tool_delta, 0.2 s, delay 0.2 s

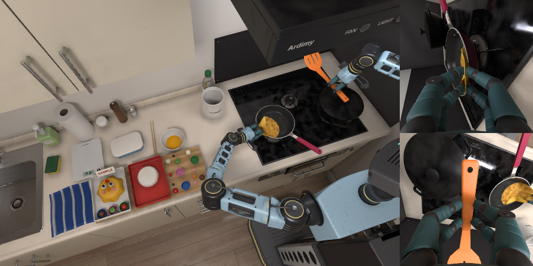R 579 911 685, -9 99 13, -83 0 -56, 15, tips 19 -13 130, 19 18 131, -19 15 131, -19 -14 131. L 250 1119 565, 75 47 47, -39 88 -25, 0, tips 19 4 132, 19 -9 133, -19 -8 132, -19 6 131. Base. Camera 2061, -5 89 45, 100 5 0

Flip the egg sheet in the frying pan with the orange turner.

R500500500500500500486t500527484i501458471m501457468r501540472 L500489497494500500500t500486493i500522489m500520490r500482491 B500500500
